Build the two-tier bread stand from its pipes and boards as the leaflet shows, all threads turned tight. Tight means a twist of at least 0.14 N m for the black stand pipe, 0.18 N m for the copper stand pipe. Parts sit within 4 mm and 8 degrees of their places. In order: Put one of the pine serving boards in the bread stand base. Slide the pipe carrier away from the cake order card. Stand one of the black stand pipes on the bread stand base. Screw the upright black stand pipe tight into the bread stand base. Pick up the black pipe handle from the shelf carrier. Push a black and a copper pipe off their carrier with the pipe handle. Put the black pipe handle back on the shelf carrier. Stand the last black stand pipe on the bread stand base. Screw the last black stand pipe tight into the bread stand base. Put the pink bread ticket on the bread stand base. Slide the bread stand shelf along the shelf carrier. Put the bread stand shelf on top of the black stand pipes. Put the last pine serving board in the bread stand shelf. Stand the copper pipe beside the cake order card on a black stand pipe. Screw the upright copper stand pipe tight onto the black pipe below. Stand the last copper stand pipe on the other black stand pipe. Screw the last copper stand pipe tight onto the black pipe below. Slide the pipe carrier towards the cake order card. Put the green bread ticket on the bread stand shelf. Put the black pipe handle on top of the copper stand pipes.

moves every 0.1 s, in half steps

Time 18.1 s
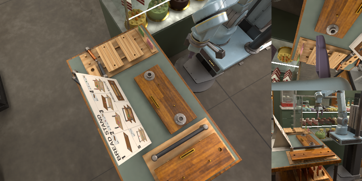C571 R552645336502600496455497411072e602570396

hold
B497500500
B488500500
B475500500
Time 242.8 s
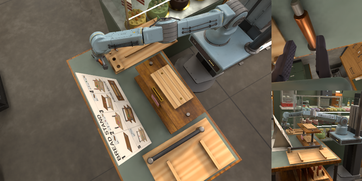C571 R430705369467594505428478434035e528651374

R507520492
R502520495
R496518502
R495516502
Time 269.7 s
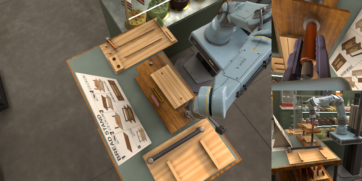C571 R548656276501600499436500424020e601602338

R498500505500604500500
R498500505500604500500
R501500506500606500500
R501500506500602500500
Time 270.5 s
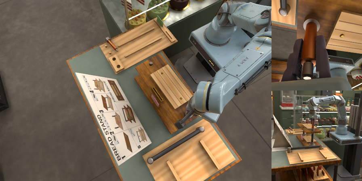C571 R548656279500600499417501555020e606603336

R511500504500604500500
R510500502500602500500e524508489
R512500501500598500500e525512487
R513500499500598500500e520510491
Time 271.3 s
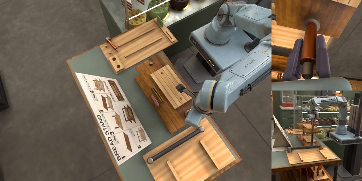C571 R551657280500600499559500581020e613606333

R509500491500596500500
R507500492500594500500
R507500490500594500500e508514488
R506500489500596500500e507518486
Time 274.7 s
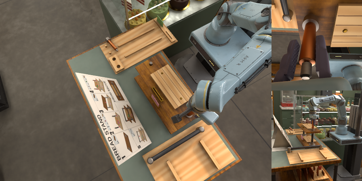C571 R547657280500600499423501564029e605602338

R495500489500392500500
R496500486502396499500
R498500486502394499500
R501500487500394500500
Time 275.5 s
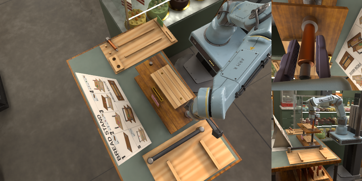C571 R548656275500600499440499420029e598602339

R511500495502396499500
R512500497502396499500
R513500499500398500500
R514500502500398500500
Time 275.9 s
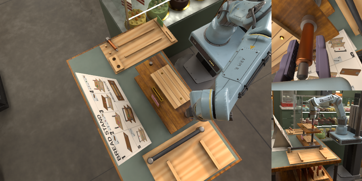C571 R551656274501600499514499401029e597601341

R511500506500398500500e503488512
R506500508500398500500
R505500511500402500500
R502500510500428500500
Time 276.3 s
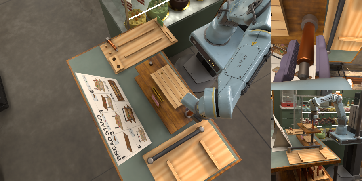C571 R552657276501600499579499438029e596598344

R500500504500470500471
hold
R498500501500500500500
hold
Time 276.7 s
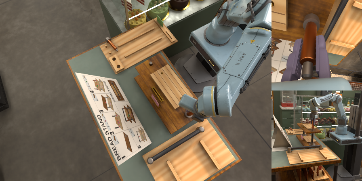C571 R552656277501600499586499450020e596597345

R502500499500502500500
R501500497500532500500
R498500495500572500500
R497500493500594500500
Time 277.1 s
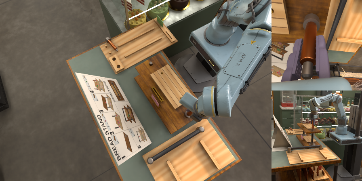C571 R552657276501600499571499430020e597598344

R495500494500602500500
R496500495500604500500
R495500498500604500500
R495500498500602500500
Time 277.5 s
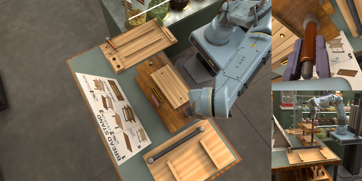C571 R550657276501600499502499400020e598600341

R496500500500604500500
R496500502500606500500
R496500502500608500500
R497500503500608500500
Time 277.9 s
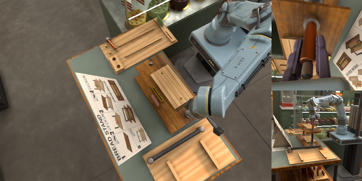C571 R548657276501600499437500422020e600602339

R500500504500606500500
R500500504500606500500
R502500505500608500500
R504500505500608500500
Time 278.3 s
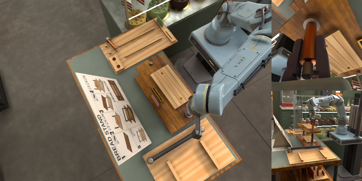C571 R547657278501600499400501502020e602602338

R504500505500606500500
R506500504500604500500
R508500503500602500500
R510500502500604500500
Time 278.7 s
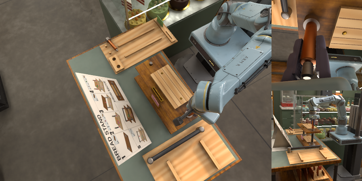C571 R548657280501600499430501572020e606602337

R509500500500602500500
R511500500500600500500e521510488
R510500498500600500500e523512487
R510498498500602500500
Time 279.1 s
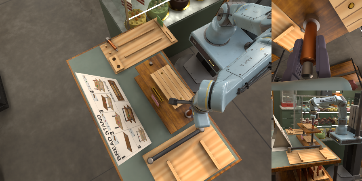C571 R550657281501600499500501600020e610604335

R509498496500600500500
R510498493500600500500
R508498494500598500500
R507498492500600500500
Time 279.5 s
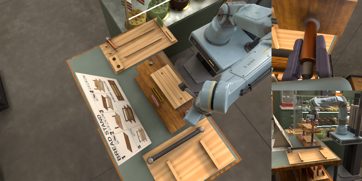C571 R551657280501600499569500573020e612605334

R505498491500596500500e511516486
R505498491500594500500e514526478
R505498491500590500500e511524482
R504498494500562500500e505512491
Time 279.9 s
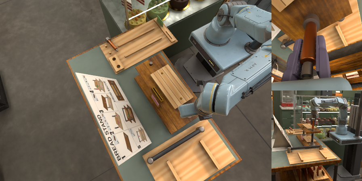C571 R552657278501600499599499510020e615610330

R503498497500526500500
hold
hold
R500500500500500500500
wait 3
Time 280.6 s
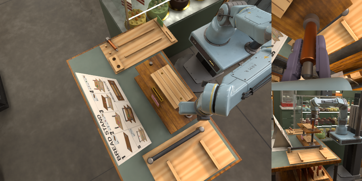C571 R552657278501600499600499498020e615610330

R502500499500500500510
R502500499500500500509
hold
hold
hold
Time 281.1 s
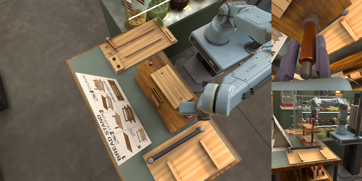C571 R552657278501600499600499498029e615610330

R502500504500476500500
R503500507500440500500
R504498509500418500500e501478517
R500500511500410500500e485462531
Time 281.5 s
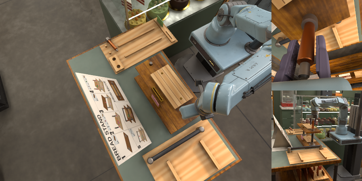C571 R553657279501600499594500535029e615608332

R494498511500408500500e483466530
R493498508500406500500e486480517
R492500506500402500500
R490500507500402500500
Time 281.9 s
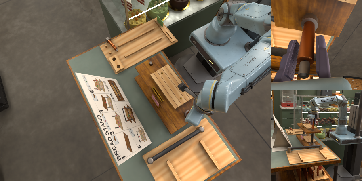C571 R552657281501600499548500588029e611602336

R486500504498402501500
R487500501500398500500
R488500499500398500500
R488500497500398500500
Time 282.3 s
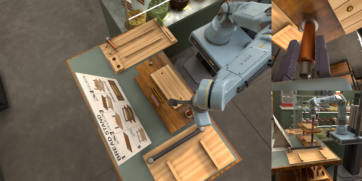C571 R549657281501600499475501597029e608601338

R489500494500396500500
R490500492500396500500
R491500491500394500500
R493500490500394500500
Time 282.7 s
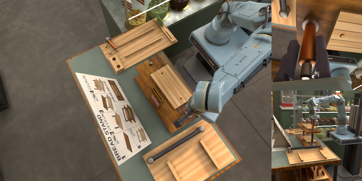C571 R547657280500600499414501551029e603601338

R497500488500394500500
R499500487500394500500
R501500487500394500500
R503500488500396500500
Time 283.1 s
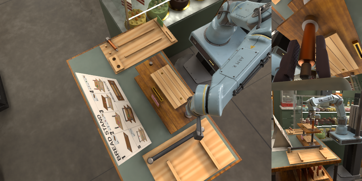C571 R547657277500600499403500474029e599602339

R507500490502394499500
R511500495502396499500
R510500498500420500500
R506500499500462500500
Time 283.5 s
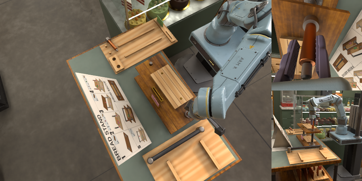C571 R549657276501600499446499416029e598601340

R503500501500490500471
hold
hold
hold
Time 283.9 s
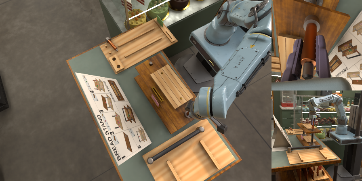C571 R549657276501600499450499414020e598600341

hold
hold
R498500501500524500500
R495500502500566500500
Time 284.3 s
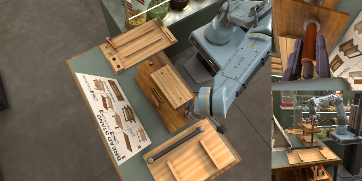C571 R549657276501600499448499415020e598600341

R494500505500594500500
R494500507500602500500
R497500508500604500500
R500500509500604500500
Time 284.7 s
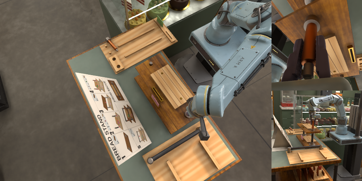C571 R547657277501600499403500477020e600601339

R502500510500604500500
R504500509500604500500
R506500508500604500500
R508500507500604500500
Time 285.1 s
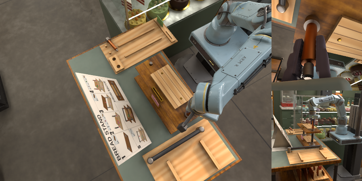C571 R547657279501600499415501553020e603601338

R510500507500604500500
R511500506500602500500e526508490
R512500503500600500500e527510488
R513500501500600500500
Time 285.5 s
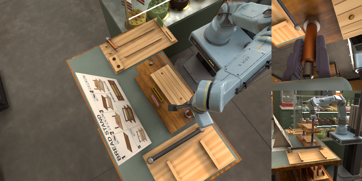C571 R549657281501600499476501597020e608603336

R514500498500600500500
R514500496500588500500
R513500494500578500500
R510500493500570500500
